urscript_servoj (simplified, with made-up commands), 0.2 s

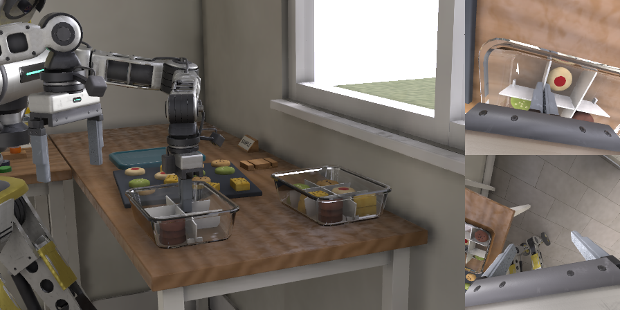R joints 134 77 -119 114 -76 98 -127, 360 -355 1000, 1 0 -100, -28 -96 0, 110. L joints 80 19 -92 94 80 -85 -69, 423 30 819, 0 0 -100, 58 -81 0, 2. Torso joints 354. Base. Camera 884 -1376 1268, -24 94 -22, 97 24 -3
right: servoj([2.3386, 1.3361, -2.0802, 1.9955, -1.3240, 1.7185, -2.2207])
right: rq_move(0)
left: servoj([1.3969, 0.3386, -1.6136, 1.6447, 1.4017, -1.4831, -1.2062])
left: rq_move(250)
set_torso([0.354])
set_base([0.000, 0.000, 0.0000])

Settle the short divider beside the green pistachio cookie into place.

left: servoj([1.3971, 0.3384, -1.6141, 1.6457, 1.4018, -1.4828, -1.2132])
left: rq_move(245)
set_base([0.000, 0.000, -0.0001])
